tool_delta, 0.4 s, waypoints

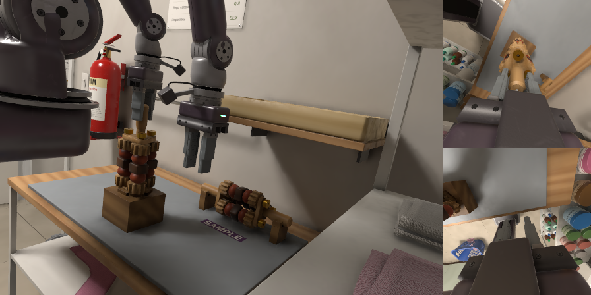R -28 153 587, 0 100 1, 78 0 -63, 31. L -200 95 789, -1 100 0, 30 0 96, 38. Base. Camera 405, 3 19 98, 99 -14 0

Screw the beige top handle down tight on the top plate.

R500500500 L500500499500500505487 B500500500
